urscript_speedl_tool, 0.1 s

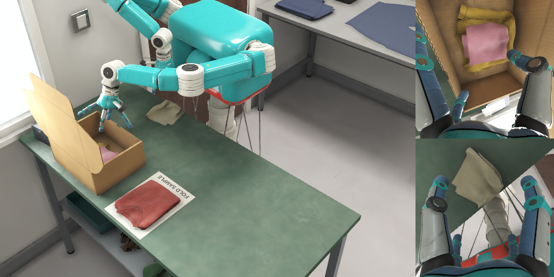R -207 1108 1681, 0 100 -1, 68 0 73, 126, tips 0 -73 123, 73 0 123, 0 73 123, -73 0 123. L -417 1083 1388, -28 94 -20, -5 -22 -97, 89, tips 0 52 123, 96 0 108, 0 -51 123, -96 0 108. Base. Camera 1257, -2 64 76, 100 3 0

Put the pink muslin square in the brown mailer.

speedl(in_tool([0.000, 0.000, 0.000, 0.00, 0.00, 0.00]), a=5) # right
rq_move(0) # right
set_thumb([0.000, 0.000, 0.000]) # right
set_index([0.000, 0.000, 0.000]) # right
set_middle([0.000, 0.000, 0.000]) # right
set_ring([0.000, 0.000, 0.000]) # right
speedl(in_tool([0.005, -0.035, -0.017, 0.00, 0.02, -0.69]), a=5) # left
rq_move(74) # left
set_thumb([0.000, 0.000, 0.000]) # left
set_index([0.000, 0.000, 0.000]) # left
set_middle([0.000, 0.000, 0.000]) # left
set_ring([0.000, 0.000, 0.000]) # left
set_base([0.000, 0.000, 0.00])
